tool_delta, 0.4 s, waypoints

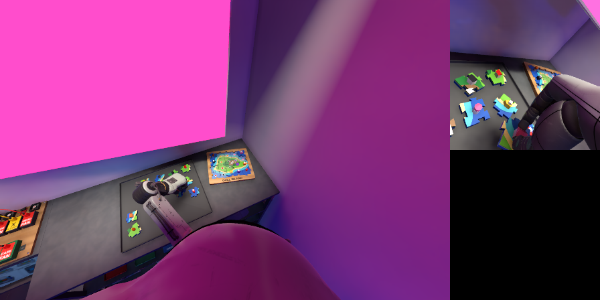R -249 779 380, 2 100 3, 53 -4 85, 3, tips 19 39 148, 22 69 150, 8 54 76, -14 51 68. Base. Head 9 50. Camera 868, 0 76 65, 100 0 0

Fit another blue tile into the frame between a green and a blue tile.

R441643505501502476497t501510497i501490497m500500500r500500500 B500500500
